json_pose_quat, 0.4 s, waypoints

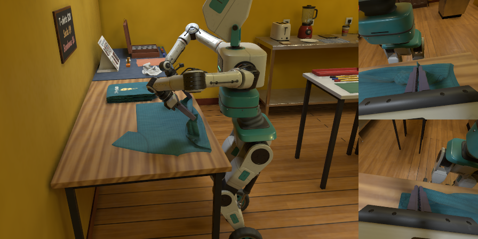R 296 -286 56, -58 -8 -81, -13 99 0, 4. L 295 168 111, -71 -9 -70, -14 99 0, 5. Base. Camera 357 1577 734, 0 -91 -41, -100 0 -2
{"right": {"position": [0.296, -0.286, 0.056], "rotation": [0.308, 0.064, -0.949, 0.021], "gripper": 0.004}, "left": {"position": [0.295, 0.168, 0.111], "rotation": [0.388, 0.063, -0.919, 0.025], "gripper": 0.005}, "base": [0.000, 0.000, 0.000]}

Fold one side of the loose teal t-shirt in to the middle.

{"right": {"position": [0.294, -0.287, 0.062], "gripper": 0.000}, "left": {"position": [0.290, 0.167, 0.123], "rotation": [0.389, 0.064, -0.919, 0.024], "gripper": 0.006}}
